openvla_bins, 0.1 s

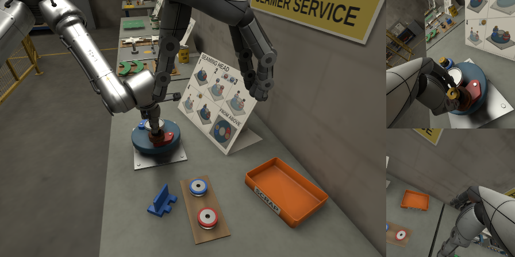R 17 -54 278, 2 80 60, 100 -7 5, 104, tips 9 -10 133, 25 112 135, 7 113 135, -11 113 131. L -135 -8 768, 2 80 60, 26 57 -78, 24, tips 15 -30 134, 26 -71 135, 6 -69 135, -11 -46 60. Camera 1457, -2 -80 -60

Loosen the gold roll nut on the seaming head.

128 128 128 128 128 128 255 128 128 128 128 128 128 128 128 128 128 128 128 128 128 129 129 148 144 60 128 129 127 128 128 128 128 128 128 128 128 128
